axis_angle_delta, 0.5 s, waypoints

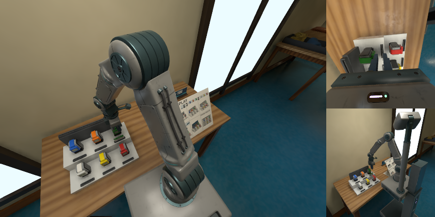R 449 157 199, 1 0 -100, -100 -2 -1, 14. Base. Camera -7 113 788, 59 -32 -74, -47 -88 0

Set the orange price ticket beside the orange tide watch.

position: 4.3 -18.2 -2.0; rotation: -0.03 0.41 0.91 1.2; gripper: 2.2
base: 0.0 0.0 0.0
